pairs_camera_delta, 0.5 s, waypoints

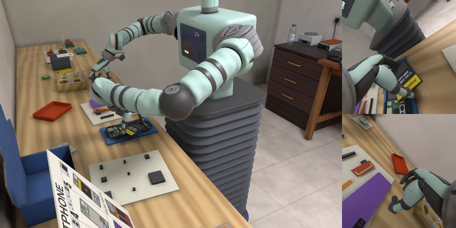R -330 -149 1272, 1 87 49, -89 23 -39, 25, tips 13 13 91, 14 64 92, 5 37 62. L -142 49 1008, 1 87 48, -67 37 -65, 78, tips 13 4 104, 17 -86 105, 3 -86 106. Base. Camera 585, -1 -87 -49

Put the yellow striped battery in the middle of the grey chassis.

R: position x=+0 y=+0 z=+0 grip=+1 thumb thumb_x=+0 thumb_y=+0 thumb_z=+0 index index_x=+0 index_y=+0 index_z=+1 middle middle_x=+1 middle_y=+0 middle_z=+0 | L: position x=-22 y=-15 z=+55 rotation rx=-0.2 ry=+18.1 rz=+10.1 grip=-15 thumb thumb_x=+1 thumb_y=-15 thumb_z=+1 index index_x=+0 index_y=+9 index_z=+3 middle middle_x=+0 middle_y=+6 middle_z=+1 | base forward=+0 left=+0 turn_left=+0.0
